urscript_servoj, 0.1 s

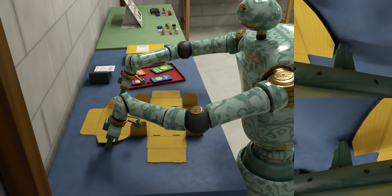R joints 90 24 -74 60 84 -86 63, 742 -206 18, 39 -1 -92, 3 100 0, 0. L joints 93 21 -79 55 88 -82 58, 750 191 16, 39 -1 -92, 2 100 0, 0. Torso joints 188. Base. Camera 523 1128 768, 5 -87 -50, -100 -4 -5
servoj([1.5788, 0.4124, -1.2923, 1.0420, 1.4704, -1.5064, 1.0918]) # right
rq_move(255) # right
servoj([1.6284, 0.3667, -1.3867, 0.9650, 1.5296, -1.4291, 1.0191]) # left
rq_move(255) # left
set_torso([0.188])
set_base([0.000, 0.000, 0.0000])

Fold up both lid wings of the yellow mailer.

servoj([1.5796, 0.4032, -1.2929, 1.0337, 1.4686, -1.5060, 1.0931]) # right
servoj([1.6284, 0.3626, -1.3874, 0.9637, 1.5279, -1.4299, 1.0228]) # left
rq_move(254) # left
